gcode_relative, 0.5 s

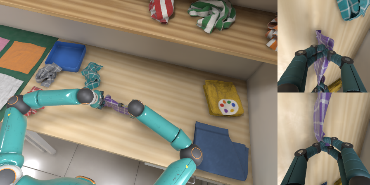R 582 -103 894, 43 11 -90, 90 4 44, 0, tips 0 -4 142, 12 6 144, -12 -3 141. L 583 82 895, 45 -7 -89, 89 4 45, 0, tips 0 5 142, 12 -5 144, -12 -7 145. Base. Camera 101 -195 1842, 53 8 -84, 24 -97 6

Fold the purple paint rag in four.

T1 G91 G1 X-39.2 Y-1.9 Z-32.5 A0.3 B-2.4 C0.0 S0.0
T2 G91 G1 X-37.9 Y-2.4 Z-33.5 A-0.2 B-2.8 C-0.1 S0.0
